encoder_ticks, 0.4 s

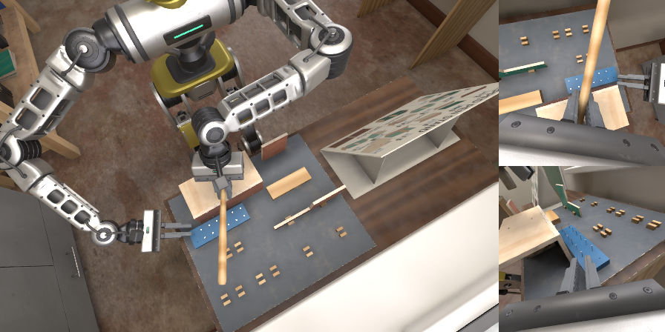R joints 48 70 -79 89 -20 40 -106, 459 -250 53, 36 83 -42, 92 -40 0, 12. L joints 94 4 -93 93 -109 77 65, 452 -102 181, 38 -18 -91, -45 -89 -1, 12. Torso joints 387. Base. Camera 638 -89 806, -33 11 -94, 47 88 -6
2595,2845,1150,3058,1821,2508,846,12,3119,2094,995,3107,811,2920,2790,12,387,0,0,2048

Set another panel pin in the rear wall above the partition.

2602,2817,1145,3057,1806,2484,863,12,3119,2095,996,3107,811,2921,2789,0,387,0,0,2048
